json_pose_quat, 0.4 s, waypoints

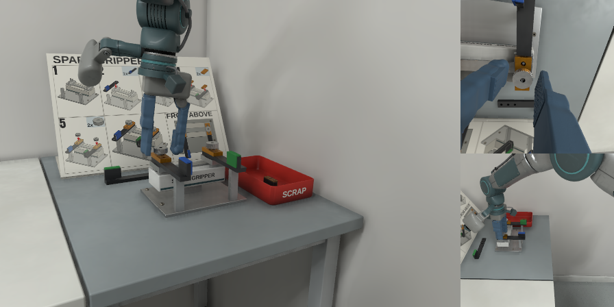R 660 -322 101, 2 12 -99, 5 99 12, 40. Base. Camera -23 -195 280, 89 -38 -26, -39 -92 3
{"arm": {"position": [0.660, -0.322, 0.101], "rotation": [0.008, 0.026, 0.998, 0.059], "gripper": 0.040}, "base": [0.000, 0.000, 0.000]}

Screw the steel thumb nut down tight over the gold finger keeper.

{"arm": {"position": [0.644, -0.329, 0.101], "rotation": [-0.024, -0.414, 0.908, 0.052]}}
